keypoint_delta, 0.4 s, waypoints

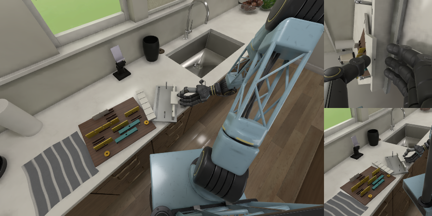R 130 690 544, -91 42 6, 42 91 -2, 30, tips 0 -28 176, 30 26 178, 0 25 178, -30 25 178. Camera 1677, 0 83 55, 100 0 0

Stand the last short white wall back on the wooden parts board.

R471498501498497501502505500t500500500i500500500m500500500r500501500
